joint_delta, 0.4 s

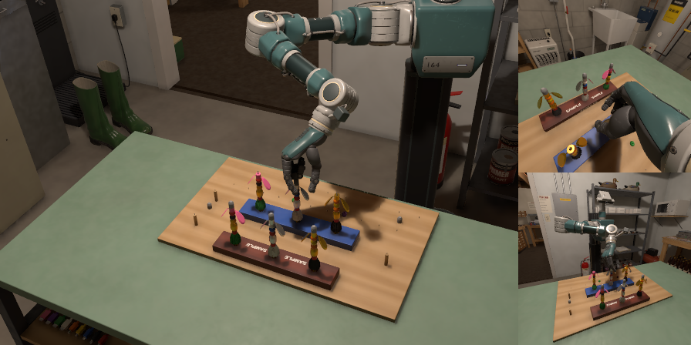R joints 111 65 -113 109 -128 83 -48, 588 -347 153, 43 12 -89, 26 -97 0, 12, tips 15 28 125, 15 66 125, 6 44 74, -10 40 66, -22 40 59. Torso joints 628. Base. Camera 1658 -249 1054, -77 -14 -62, -13 99 -6

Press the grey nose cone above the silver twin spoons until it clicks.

R514546506527497504478499t500500500i500500500m500499501r500500499l500500499 B500500500
